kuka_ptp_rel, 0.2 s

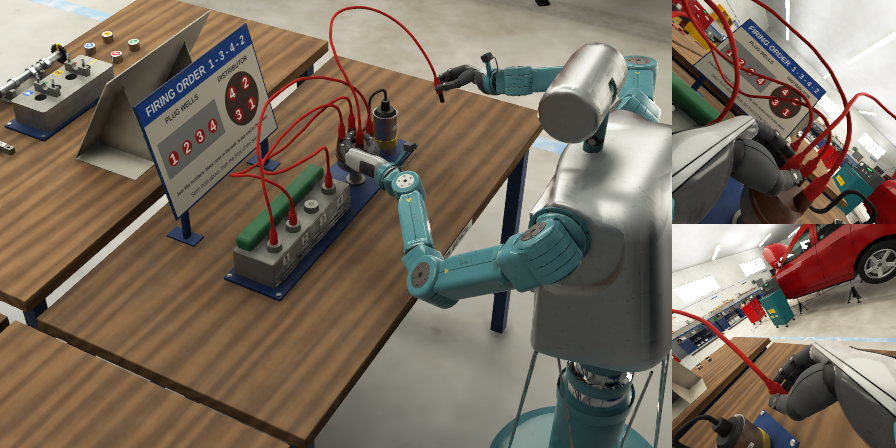R joints 46 78 -40 119 19 -54 153, 604 -400 986, 82 42 -39, 40 -90 -15, 12, tips 15 34 124, 23 61 125, 6 61 125. L joints 58 -1 -57 73 -34 -34 157, 682 -123 962, 50 -86 -5, -86 -50 -3, 16, tips 19 -33 124, 26 -64 126, 7 -63 126. Torso joints 226. Base. Camera -291 1657 2339, 39 -67 -63, -87 -50 -1

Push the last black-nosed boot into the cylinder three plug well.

R: PTP_REL {A1 0.20, A2 -0.30, A3 -0.04, A4 0.10, A5 -0.01, A6 -0.39, A7 -0.16}
R: GRIP(0.2)
L: PTP_REL {A1 -0.09, A2 0.06, A3 0.06, A4 0.03, A5 -0.07, A6 0.08, A7 0.03}
L: GRIP(19.1)
L: SET_thumb({thumb_x 0.2, thumb_y 2.4, thumb_z 0.2})
L: SET_index({index_x 0.1, index_y -2.4, index_z 0.2})
L: SET_middle({middle_x 0.2, middle_y -1.4, middle_z 0.2})
